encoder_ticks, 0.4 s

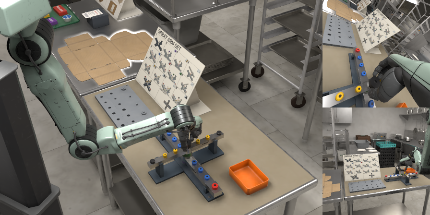R joints 54 7 101 33 -90 -61, 445 -297 121, 1 -1 -100, 98 22 0, 41, tips 19 26 149, 30 86 150, 8 86 150, -13 49 79. Torso joints 829. Base. Camera -636 -864 1265, 66 42 -62, 50 -86 -4
2661,2124,3196,2428,1023,1350,41,19,26,149,30,86,150,8,86,150,-13,49,79,829,0,0,2048

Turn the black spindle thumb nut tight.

2653,2252,3021,2480,816,999,35,19,31,149,30,83,150,8,83,150,-13,49,79,829,0,0,2048
